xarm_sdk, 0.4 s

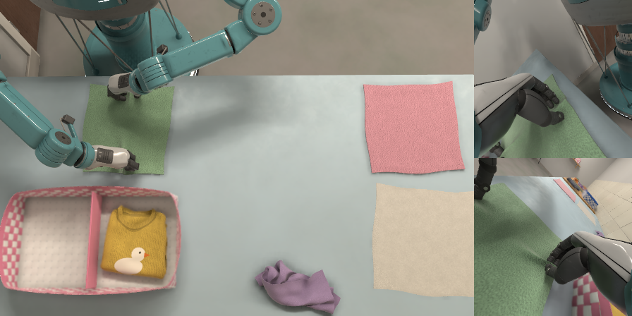R 570 86 795, 0 1 -100, 7 100 1, 2, tips 17 42 120, 21 59 123, 4 60 122. L 376 99 797, 0 0 -100, 7 100 0, 19, tips 15 -30 125, 21 -64 126, 4 -64 125. Base. Camera 859 390 2042, -23 0 -97, 1 100 0
right.set_servo_cartesian([570.4, 85.6, 794.6, 179.7, 0.0, 175.7])
right.set_gripper_position(22)
right.move_thumb(16.6, 42.1, 119.8)
right.move_index(20.5, 58.8, 122.5)
right.move_middle(4.1, 60.4, 122.3)
left.set_servo_cartesian([376.2, 98.8, 797.4, -179.8, 0.0, 176.1])
left.set_gripper_position(168)
left.move_thumb(14.9, -30.2, 124.8)
left.move_index(21.1, -64.1, 125.7)
left.move_middle(4.2, -64.3, 125.3)
base.move(0.0, 0.0, 0.0)

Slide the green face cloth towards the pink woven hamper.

right.set_servo_cartesian([570.3, 85.6, 792.6, 179.7, 0.0, 175.7])
right.set_gripper_position(0)
right.move_thumb(18.4, 59.3, 112.3)
right.move_index(20.4, 43.8, 118.2)
right.move_middle(5.0, 51.7, 120.8)
left.set_servo_cartesian([376.1, 98.8, 794.3, -180.0, -0.1, 176.0])
left.set_gripper_position(27)
left.move_thumb(14.8, -38.6, 124.8)
left.move_index(21.2, -54.7, 125.8)
left.move_middle(4.2, -56.1, 125.2)
base.move(0.1, 0.2, 0.0)
